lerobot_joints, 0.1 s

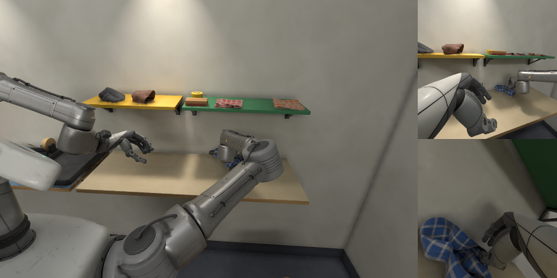R joints 93 68 -101 77 -152 44 -85, 846 -471 60, 54 -24 -81, 74 -32 59, 19, tips 16 34 133, 25 69 135, 6 70 135, -12 70 132. L joints 136 51 -94 126 -118 48 -41, 471 -106 242, 17 -65 -74, -97 2 -24, 42, tips 14 -22 134, 25 -80 136, 6 -80 135, -11 -80 131. Torso joints 525. Base. Camera -194 -364 622, 91 4 -42, 5 -100 2
{"right_j1.pos": 92.5, "right_j2.pos": 68.4, "right_j3.pos": -100.7, "right_j4.pos": 77.1, "right_j5.pos": -152.0, "right_j6.pos": 44.0, "right_j7.pos": -85.2, "right_grip.pos": 19, "right_thumb_x.pos": 15.9, "right_thumb_y.pos": 34.1, "right_thumb_z.pos": 133.4, "right_index_x.pos": 24.6, "right_index_y.pos": 69.4, "right_index_z.pos": 134.9, "right_middle_x.pos": 6.5, "right_middle_y.pos": 69.8, "right_middle_z.pos": 135.4, "right_ring_x.pos": -11.6, "right_ring_y.pos": 69.6, "right_ring_z.pos": 131.5, "left_j1.pos": 136.4, "left_j2.pos": 51.1, "left_j3.pos": -94.5, "left_j4.pos": 125.7, "left_j5.pos": -118.5, "left_j6.pos": 47.9, "left_j7.pos": -40.6, "left_grip.pos": 41, "left_thumb_x.pos": 13.8, "left_thumb_y.pos": -21.6, "left_thumb_z.pos": 133.9, "left_index_x.pos": 24.5, "left_index_y.pos": -80.1, "left_index_z.pos": 135.7, "left_middle_x.pos": 6.1, "left_middle_y.pos": -79.9, "left_middle_z.pos": 135.5, "left_ring_x.pos": -11.4, "left_ring_y.pos": -80.1, "left_ring_z.pos": 131.2, "t1.pos": 525.1, "forward.pos": 0.0, "left.pos": 0.0, "turn_left.pos": 0.0}

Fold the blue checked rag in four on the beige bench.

{"right_j1.pos": 92.5, "right_j2.pos": 68.5, "right_j3.pos": -100.7, "right_j4.pos": 77.2, "right_j5.pos": -152.0, "right_j6.pos": 44.0, "right_j7.pos": -85.2, "right_grip.pos": 22, "right_thumb_x.pos": 15.3, "right_thumb_y.pos": 30.9, "right_thumb_z.pos": 134.6, "right_index_x.pos": 24.8, "right_index_y.pos": 71.1, "right_index_z.pos": 135.9, "right_middle_x.pos": 6.5, "right_middle_y.pos": 70.8, "right_middle_z.pos": 135.7, "right_ring_x.pos": -11.6, "right_ring_y.pos": 71.6, "right_ring_z.pos": 131.5, "left_j1.pos": 136.4, "left_j2.pos": 51.2, "left_j3.pos": -94.5, "left_j4.pos": 125.7, "left_j5.pos": -118.5, "left_j6.pos": 47.9, "left_j7.pos": -40.6, "left_grip.pos": 41, "left_thumb_x.pos": 13.7, "left_thumb_y.pos": -21.5, "left_thumb_z.pos": 133.8, "left_index_x.pos": 24.4, "left_index_y.pos": -80.4, "left_index_z.pos": 136.0, "left_middle_x.pos": 6.0, "left_middle_y.pos": -80.0, "left_middle_z.pos": 135.5, "left_ring_x.pos": -11.4, "left_ring_y.pos": -80.0, "left_ring_z.pos": 130.9, "t1.pos": 525.1, "forward.pos": -0.1, "left.pos": 0.0, "turn_left.pos": 0.0}
